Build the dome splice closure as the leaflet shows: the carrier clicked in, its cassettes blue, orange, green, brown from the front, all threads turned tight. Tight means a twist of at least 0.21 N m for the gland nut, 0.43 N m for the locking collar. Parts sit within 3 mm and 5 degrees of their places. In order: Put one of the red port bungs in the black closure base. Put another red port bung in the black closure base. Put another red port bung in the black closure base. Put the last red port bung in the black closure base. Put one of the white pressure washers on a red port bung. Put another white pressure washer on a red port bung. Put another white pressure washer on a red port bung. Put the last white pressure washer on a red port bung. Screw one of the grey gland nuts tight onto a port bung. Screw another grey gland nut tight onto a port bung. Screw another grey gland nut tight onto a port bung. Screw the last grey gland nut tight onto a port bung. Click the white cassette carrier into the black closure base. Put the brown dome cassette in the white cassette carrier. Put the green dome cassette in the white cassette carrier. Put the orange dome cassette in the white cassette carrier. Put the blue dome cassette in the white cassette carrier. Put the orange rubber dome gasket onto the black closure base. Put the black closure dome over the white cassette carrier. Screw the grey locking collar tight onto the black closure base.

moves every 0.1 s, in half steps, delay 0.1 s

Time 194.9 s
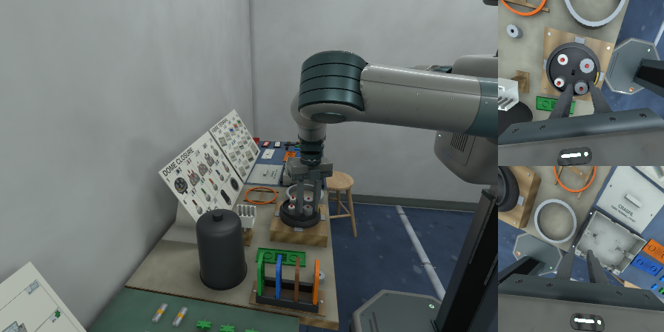C524 R563610518500600500487500599030e623536578 L544626435500600500599500514040e534516362

L502484498500498500500
L502468494500488500503
L502456474500462500500
L502458448500434500500
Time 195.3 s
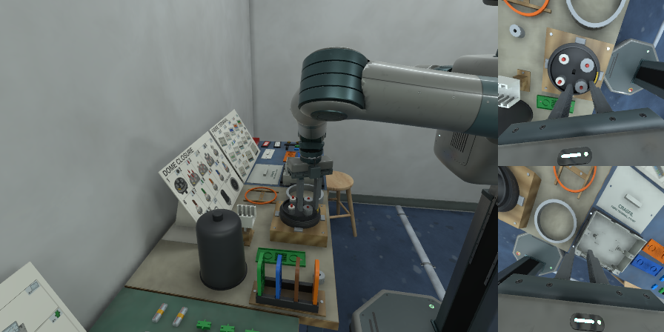C524 R563610518500600500487500599030e623536578 L544623435500600500598500518043e535514361

L500468424500414500500e512470429
L499482412500408500500e512478419
L499494408500406500500e514484419
L499500408500404500500e516492417
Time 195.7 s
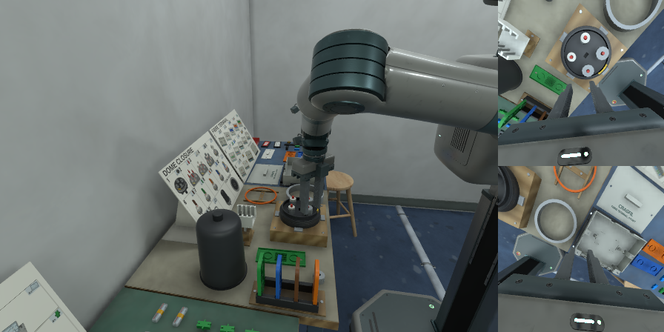C524 R563609518500600500487500599030e623536578 L543618423500600500579500561043e536509351

L499506408500404500500
L499510410500404500500
L499518410500404500500e517534407
L499522410500404500500e520550401
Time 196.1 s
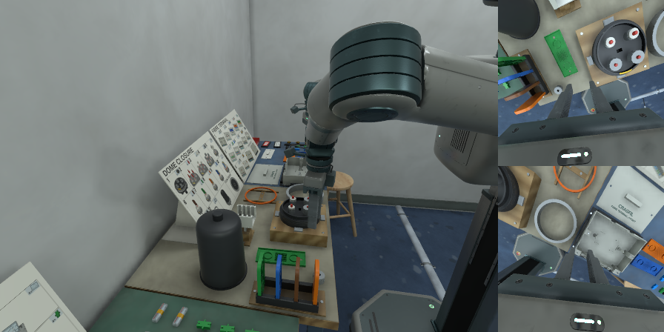C524 R563610518500600500487500599030e623536578 L543619408500600501535500594043e539508336

L499530412500404498500e523552408
L498534416500406500500
L500544422500406500500e526558424
L501550430500406500500e525572430
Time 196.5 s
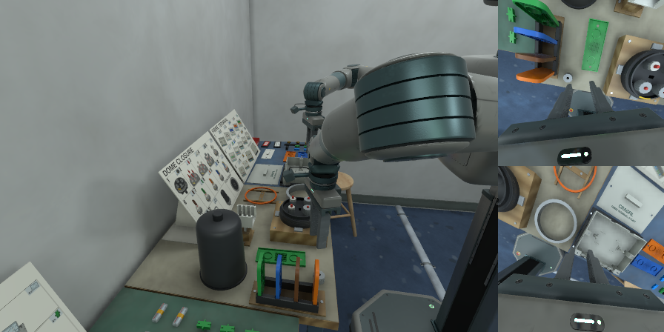C524 R563610518500600500487500599030e623536578 L542624393500600501480499598043e543516320

L502558446500412500500e518572447
L501560462500422500500e510560469
L500552480500444500500e503546488
L501540490500464500500
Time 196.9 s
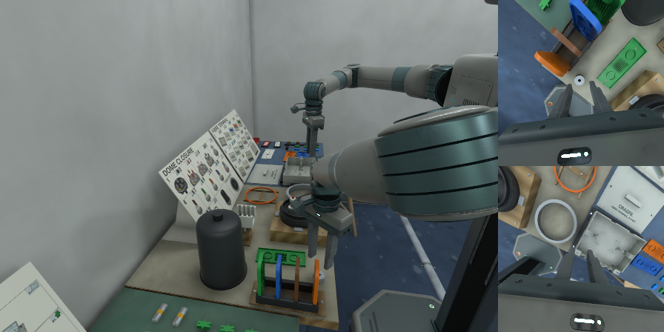C524 R563609518500600500487500599030e623536578 L542634385500600500436500577043e547526310

L502522496
hold
hold
hold
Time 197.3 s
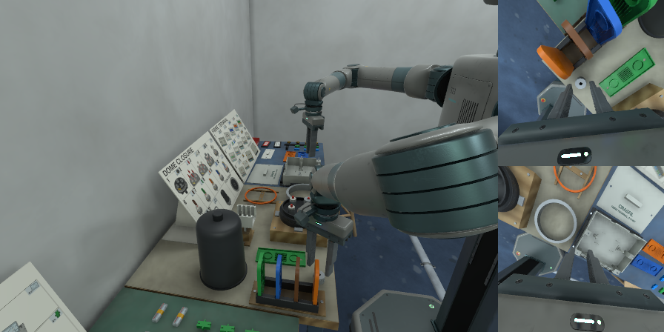C524 R563610518500600500487500599030e623536578 L542638384500600500428500569043e547531309

hold
hold
L502500502
hold
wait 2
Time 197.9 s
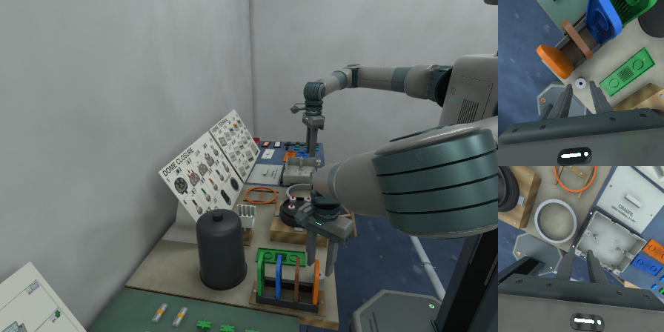C524 R563610518500600500487500599030e623536578 L542638384500600500428500569043e547531309

hold
L502516500
L502534498
L502544498
L500540498
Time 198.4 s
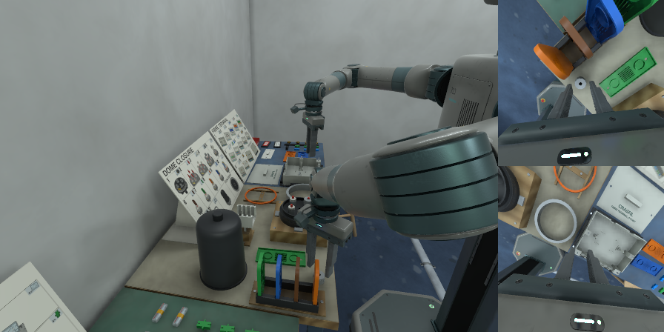C524 R563609518500600500487500599030e623536578 L542640384500600500428500569043e547532310

L502528500
L502518500
L502510500
hold
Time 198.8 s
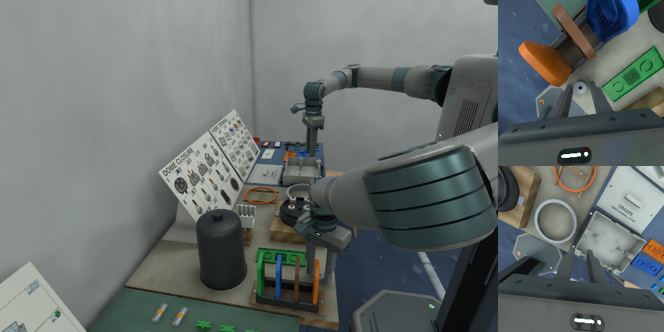C524 R563610518500600500487500599030e623536578 L542646384500600500428500569043e546536311

hold
hold
L500498498500500500475
hold
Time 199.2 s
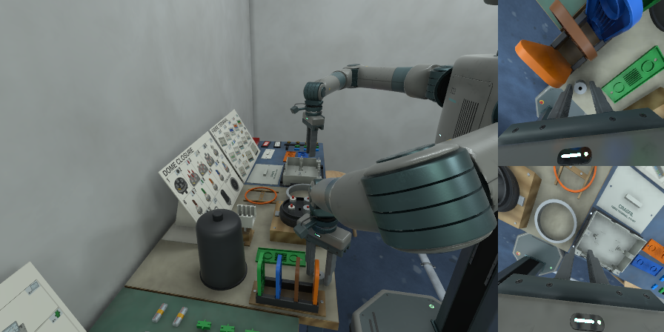C524 R563610518500600500487500599030e623536578 L542647384500600500428500569043e546537311

hold
hold
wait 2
L501476510500490500500
L498452524500480500500
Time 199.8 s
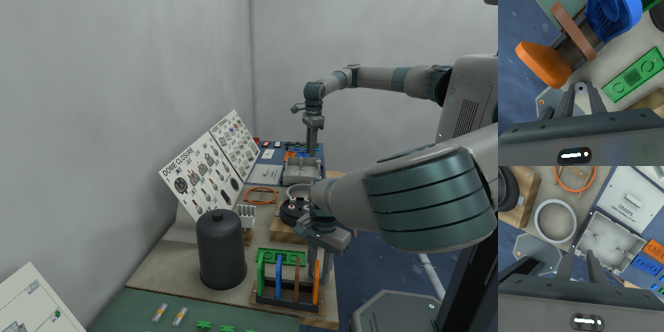C524 R563610518500600500487500599030e623536578 L542647384500600500428500569030e546537311

L490428555500464500500e479460542
L484418583500452500500
L480416609500442500500
L477418621500438500500
